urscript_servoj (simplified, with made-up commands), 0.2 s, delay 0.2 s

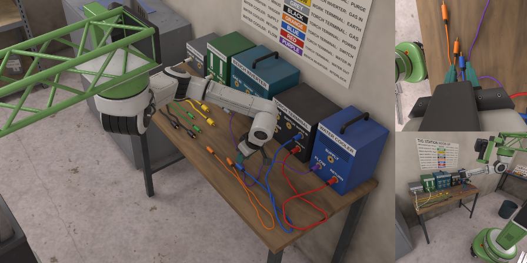R joints -39 67 103 91 -56 -96 -149, 762 -15 892, -1 36 -93, 100 3 0, 24. Torso joints 544. Base. Camera -56 -800 2085, 45 58 -68, 78 -63 -2
servoj([-0.6875, 1.1764, 1.7982, 1.5907, -0.9764, -1.6818, -2.5945])
rq_move(189)
set_torso([0.544])
set_base([0.000, 0.000, 0.0000])

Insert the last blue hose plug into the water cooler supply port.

servoj([-0.6990, 1.1554, 1.8384, 1.5724, -0.9295, -1.6237, -2.5198])
rq_move(191)
set_base([0.000, 0.000, 0.0001])
